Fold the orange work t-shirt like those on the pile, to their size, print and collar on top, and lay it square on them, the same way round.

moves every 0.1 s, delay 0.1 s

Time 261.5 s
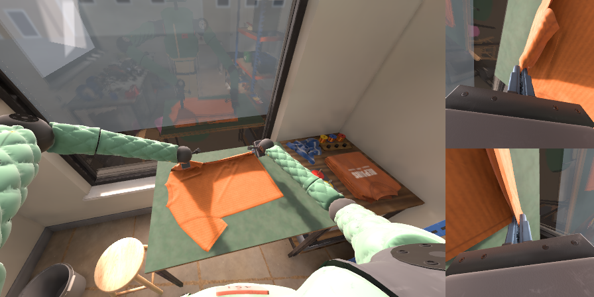C544 R562708459479579558474439575003e626650312 L446686413481582554527557422003e369566329 E488543

R501500493504500501500 L509510472503500501500e503515500
R502501493504500501500 L509512472503500501500e505516501
R501501494504500502500 L509513474
R502502493504500502500 L509514476503500501500
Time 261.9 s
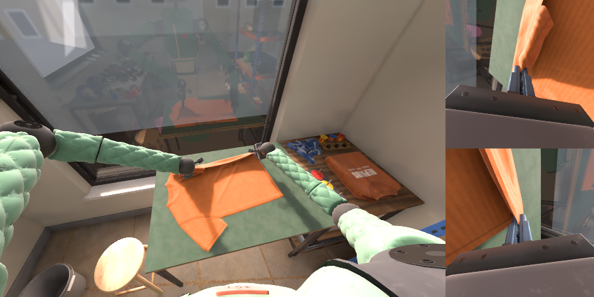C544 R563709457478576562475434571003e628652308 L450691401480580557526560425003e368571328 E488543

R501502494504500501500 L507515478
R501501494504501501500 L507516479503500501500
R501501494503501501500 L505516483
R501501495503500501500 L505517484502500500500e509517502
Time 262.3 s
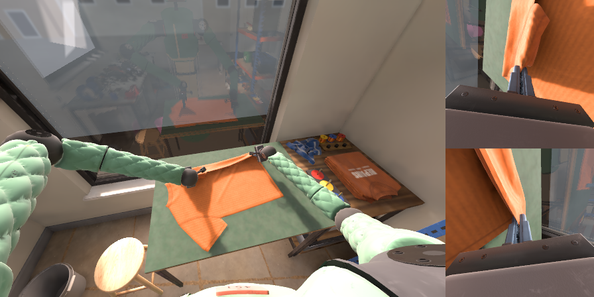C544 R564711455477572566477430568003e629654304 L454697392479578560525563427003e369578328 E488543

R501501496503500501500 L504517486502500501500
R500502496503500501500 L504516488502500501500
R500501496 L503515490502500500500
R500500496502500500500 L502514492502500500500
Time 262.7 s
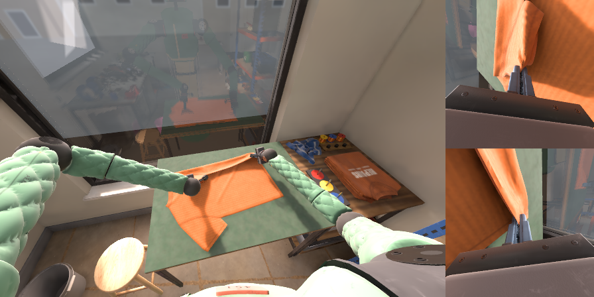C544 R564712454476569569478427565003e630655301 L456705387478576561525565428003e372585328 E488543

R500500497502500500500 L502514492
R499500497502500501500 L501510494501500501500
R500500498 L500506496501500500500
hold
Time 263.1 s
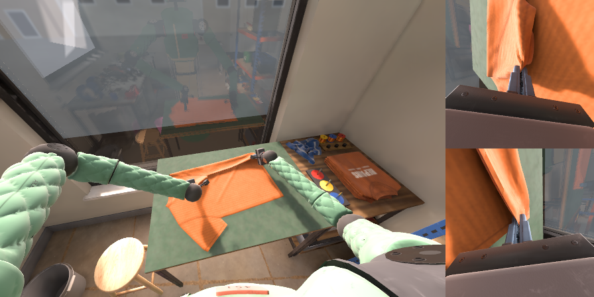C544 R565713453476567570478426563003e630656300 L457711384478575563524566429003e373590327 E488543

hold
hold
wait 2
R499498497 L501499496
R500498495 L502500493
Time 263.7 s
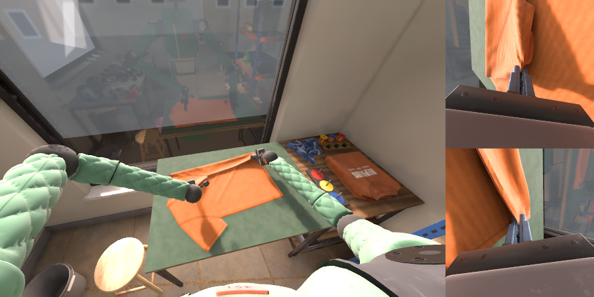C544 R565713453475567570478426563003e630656299 L457711384478574563525567430003e373591327 E488543

R501499494 L503501491500500500500e506502503
R502500493 L503502490
R502500493 L503502489499500500500
R502499493 L503502488
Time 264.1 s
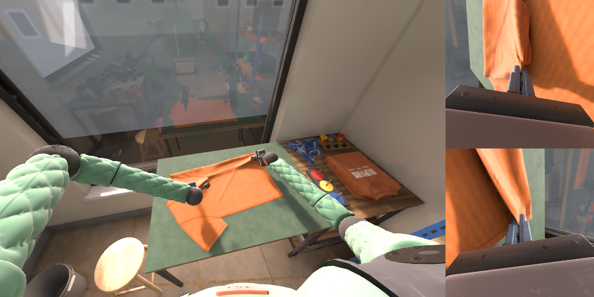C544 R565714450476567570478426563003e631657298 L459713381478575563525566429003e374592327 E488543

R501498494 L503501490
R500499495 L502501492
L501501495
R500498498
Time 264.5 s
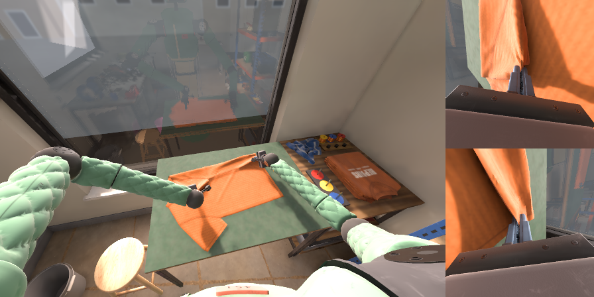C544 R566714449476567570478426563003e632657296 L460714377478575562525566429003e374593327 E488543

hold
L499498499
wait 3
R498497500500500500510 L499498500500500500510
R498496501500500500513 L498497501500500500513
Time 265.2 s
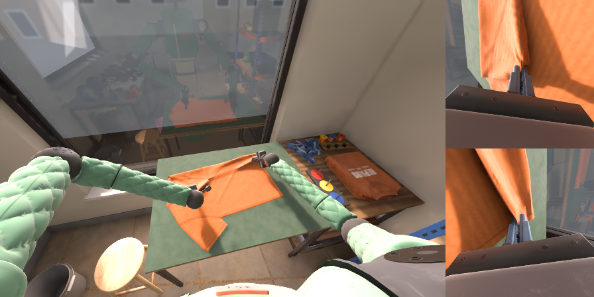C544 R566714449476567570478426563003e632657296 L460714377478575562525566429003e374594327 E488543

R498495501 L498496502
R499495501500500499518 L498496502500500500507
R499495501 L499496502
R498495501500500500508 L499496501500500500508
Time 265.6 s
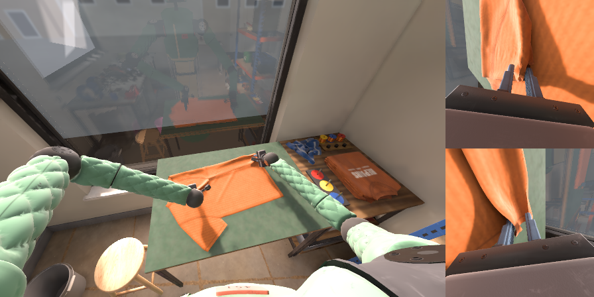C544 R566713449476567570478426563023e632656297 L459713378478575562525566429023e374593327 E488543

R498495501 L499496501
R499495502 L498496502
R499496501
R499496499 L499497499
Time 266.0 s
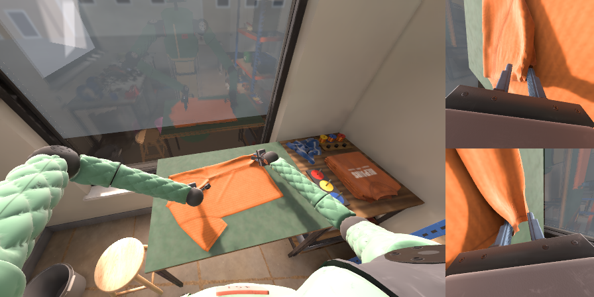C544 R565712451476567570478426564031e632656298 L459712379478575562525566429031e374592327 E488543

R500496494 L501496494
R503495489499500499500 L503495490499500499500
R505494485495500498500 L504494486496500498500e501496502
R505493483491500497500 L505493483493500497500
